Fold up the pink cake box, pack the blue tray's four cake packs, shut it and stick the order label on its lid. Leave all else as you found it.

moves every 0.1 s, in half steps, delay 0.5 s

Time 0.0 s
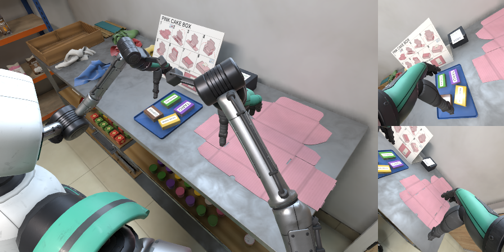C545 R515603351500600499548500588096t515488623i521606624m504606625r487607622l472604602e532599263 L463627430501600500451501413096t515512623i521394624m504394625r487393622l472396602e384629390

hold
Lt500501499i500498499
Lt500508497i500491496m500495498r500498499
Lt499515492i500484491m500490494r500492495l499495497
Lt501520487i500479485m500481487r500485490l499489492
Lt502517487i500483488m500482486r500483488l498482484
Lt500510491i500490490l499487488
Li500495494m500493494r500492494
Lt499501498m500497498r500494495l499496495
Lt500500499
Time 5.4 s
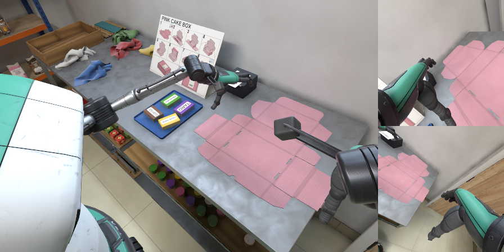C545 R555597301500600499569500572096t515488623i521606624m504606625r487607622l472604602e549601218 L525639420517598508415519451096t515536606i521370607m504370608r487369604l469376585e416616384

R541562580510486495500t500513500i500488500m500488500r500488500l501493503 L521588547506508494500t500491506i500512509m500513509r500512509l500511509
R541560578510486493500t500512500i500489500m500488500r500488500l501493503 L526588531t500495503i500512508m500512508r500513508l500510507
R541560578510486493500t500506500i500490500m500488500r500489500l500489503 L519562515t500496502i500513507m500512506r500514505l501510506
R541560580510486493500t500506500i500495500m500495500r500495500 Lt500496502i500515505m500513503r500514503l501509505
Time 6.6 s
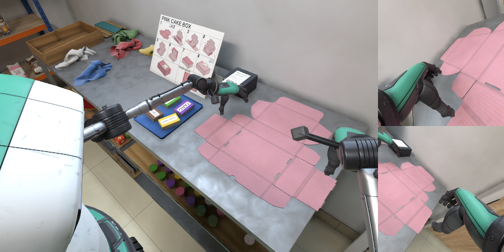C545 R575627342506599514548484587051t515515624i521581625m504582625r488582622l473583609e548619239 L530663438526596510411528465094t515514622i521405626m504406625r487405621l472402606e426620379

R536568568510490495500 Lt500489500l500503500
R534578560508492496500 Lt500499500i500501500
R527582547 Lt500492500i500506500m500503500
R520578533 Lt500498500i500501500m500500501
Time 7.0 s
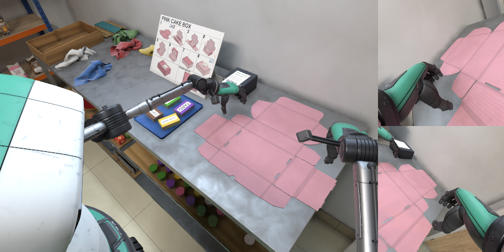C545 R584640359507598520538478590052t515514624i521581625m504581625r488581622l472583609e545622252 L531663438526596510411528465071t515502625i521415626m504418625r488417622l473413609e427620379

R513558519 Lt500496500
R509532510 Lt500498500m500499500
R504510504
hold
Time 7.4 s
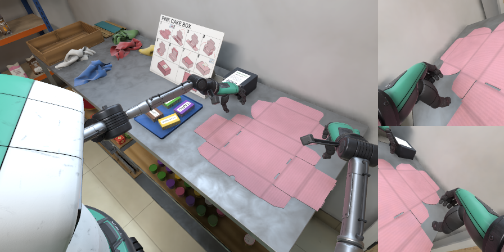C545 R591656373508596526531473591052t515513624i521580625m504581625r488581622l472583609e541623265 L531663438526596510411528465057t515492625i521420626m504420625r488419622l473417609e427620379

hold
R502524494 L502522494
R501544490 L503544490
R501546490 L501546490
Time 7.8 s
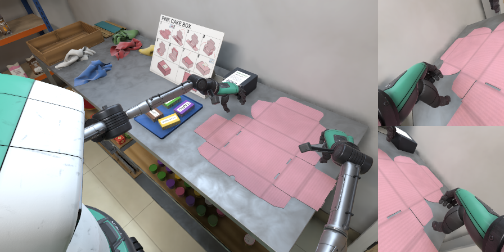C545 R593664376508596526531473591052t515513624i521580625m504581625r488581622l472583609e538624270 L531663438526596510411528465052t515487625i521420626m504420626r488419622l473417609e427620379

R502528496 L500528496
R500514498
L500506500
L502506502
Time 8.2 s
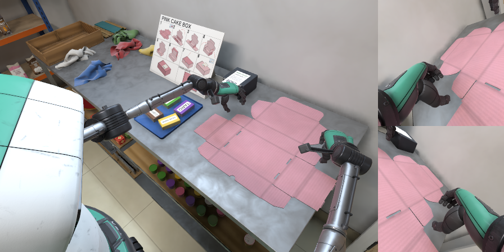C545 R594667375508596526531473591052t515513624i521580625m504581625r488581622l472583609e538625270 L531666437526596510411528465051t515487625i521420626m504420625r488419622l473417609e427622378

Lt500502500
R498512498t500497501 L498506498t500502500
R483510483e508516459 L483506483
R464510464 L466506464t500503500
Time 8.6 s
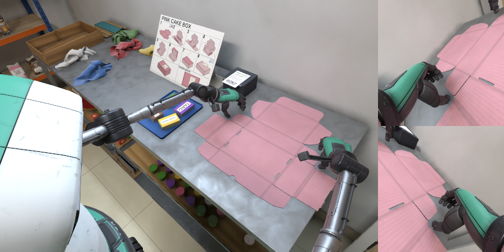C545 R594671374508596526531472591050t515515624i521580625m504581625r488581622l472583609e537626270 L531671436526596510411528465050t515485624i521420626m504420625r488419622l473417609e428623377

R451508449t500494500 L455506450
R449508445t501491500 L453506447t501506500e416520509
R451508447t501490500 L453506447
R451508451t501491501 L453506449t501507500
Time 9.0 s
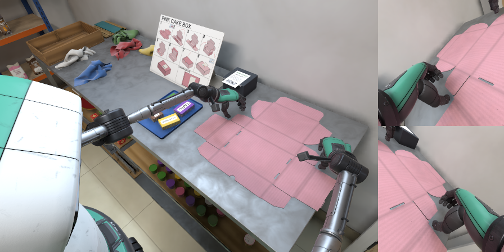C545 R593671374508596526531472591050t515516624i521580625m504581625r488581622l472583609e538627268 L530671436526596510411528465050t515485624i521420626m504420625r488419622l473417609e425624377

R451508451498498500500t501491501 L455506449
R449508449 L453506449
R449508449t502491500 L453508449498502502500t501506501
R453506453 L457506452t501506501
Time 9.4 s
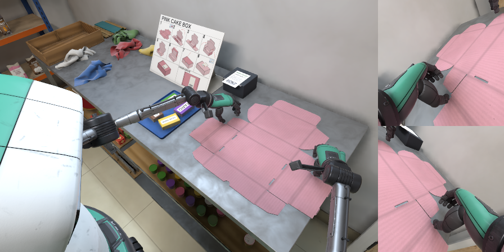C545 R584671365509596527531472591049t514517624i521580625m504581625r488581622l472583609e539633251 L522671427526596511411528465049t514484624i521420626m504420625r488419622l473417609e409629379

R472494470t502492500 L472492472t501507501
R489480487500498500500 L489480489500502502500t502509501i500497500m500497500r500498500l500498500
R484472493504486498500t501497500 L505476484500514504500t501512500i500492500m500492500r500492500l500493500
R467474484508472496500t499504500 L510480467498530508500t500510499i500487500m500487500r500487500l500489498
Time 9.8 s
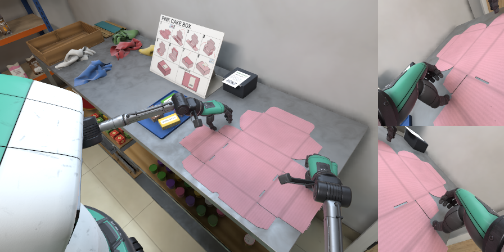C545 R575671355509596526530472591051t514514625i521580625m504581625r488581622l472583609e538635238 L512671417527596510411528465050t515486624i521420626m504420625r488419622l473417609e395630379

R455478477510466495500t499506500 L511484455499538510500t499512499i500484500m500484500r500484500l500487496
R453478477510464495500 L511486455499538510500t499513499i500484499m500483500r500483500l500488494
R451478479510464495500 L511488455497538510500t500511499i500488499m500487500r500490500l499490495
R451480479510464495500 L512488457497538512500t500506499i500493499r500493500
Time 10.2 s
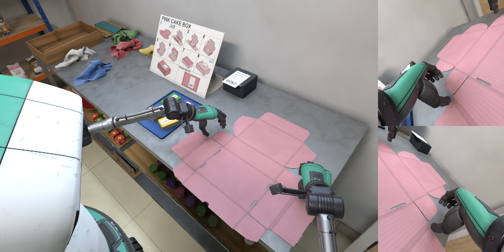C545 R569669350509596527529472591059t516507625i521580625m504581625r488581622l472583609e538634232 L508668412525596510410527466059t516493625i521419626m504418625r487418622l473415609e391629379

R453482477510466495500t500501500 L513490455499538512500
R450484475510468493500 L513492453499538510500l500498499
R438486466514468493500 L515494453501538510500
R423490456520466495500 L517498451501538510500
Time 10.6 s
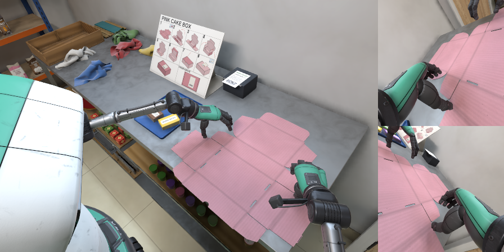C545 R560664346505594534506465594054t515512625i521580625m504581625r488581622l472583609e540629223 L510665403520598504403521490095t515509624i521398625m504398626r487398622l473402605e395626381

R415496447524470495500e478482433 L519506445501538510500
R408500441526474495500 L521512443502538508500
R406502439526474495500 L523516443504538508500
R404504439526474495500 L523518445504538508500
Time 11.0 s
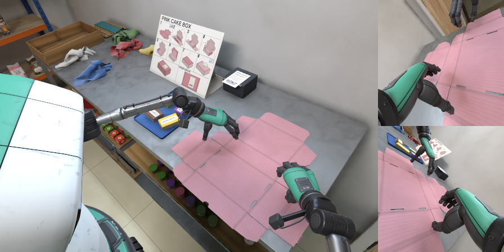C545 R548660340500590543480458588053t515513625i521580625m504581625r488581622l472583609e539626216 L513664393512599498403512520096t515512623i521394624m504394626r487393622l472396602e402625382

R406508441526476495500 L521520451502534508500
R411514445526476497500 L518524459502528506500
R423530456526480499500 L509528475502516504500
R436544472524482501500e419560487 L501532490
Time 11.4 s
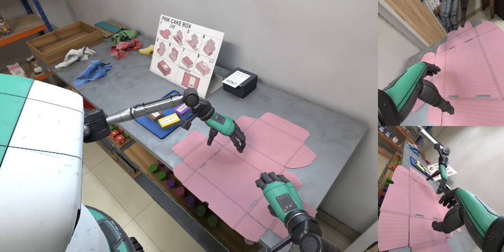C545 R532659331495583556464446576053t515513625i521580625m504581625r488581622l472583609e533624202 L516666382506600498410506543096t515512623i521394624m504394626r487393622l472395602e412625381

R457540484516488503500 L500524500
R475524491508492502500 L500516500
R492512496
hold
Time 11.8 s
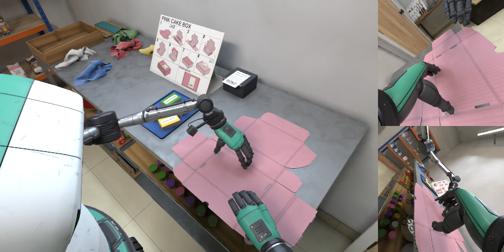C545 R512661319487570571450434556053t515513625i521580625m504581625r488581622l472583609e517631192 L520671373500600500422500563096t515512623i521394624m504394626r487393622l472395602e420626378

Lm500499501
Lm499498501
hold
hold
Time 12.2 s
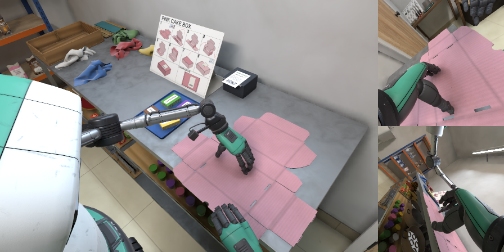C545 R505666317482563575447429547053t515513625i521580625m504581625r488581622l472583609e509637192 L520673372502600499422502563096t515512623i521394624m504395625r487393622l472395602e420627378

hold
Lm499497501
R504500502
hold
Lm499496500
hold
R496518508 L500520500
R487546523500504502500 L500530500
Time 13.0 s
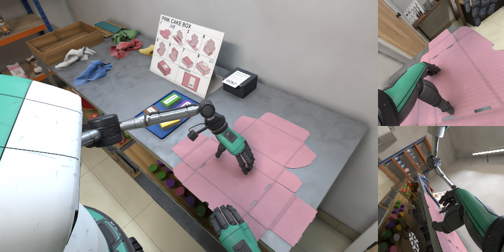C545 R506667317482564575447429547053t515513625i521580625m504581625r488581622l472583609e510637192 L520673372503600499422503563096t515512623i521394624m504395625r487393622l472395602e419627378

R488552535 L500534500
R502530542 Lm498495501
R514502535
R513488519
R506482506 Lt500498501m498494501
